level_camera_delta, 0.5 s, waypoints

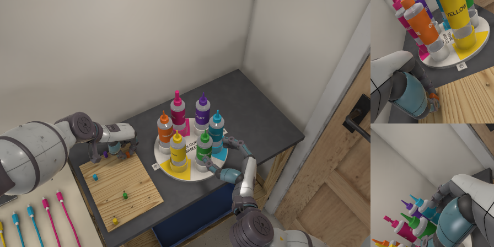R 85 795 473, -66 20 73, 74 0 67, 63, tips 21 16 153, 34 99 154, 9 99 154. L -214 927 552, 1 100 -2, -76 0 -65, 0, tips 21 -44 153, 24 -73 154, 8 -54 85. Base. Camera 1757, -1 81 59, 100 1 0

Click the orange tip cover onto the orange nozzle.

R500500500500500500501t500500500m500501500 L500460500t501489497i501509497m500500494 B500500500
